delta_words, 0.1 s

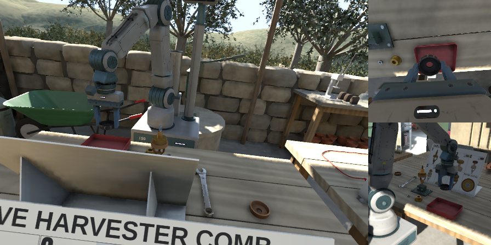R -254 309 650, 0 100 0, -100 0 5, 56. Base. Camera 442, 4 39 92, 99 -10 0

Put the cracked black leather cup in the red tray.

R left 17 down 40 away 8 tipaway 0 close 10 B500500500
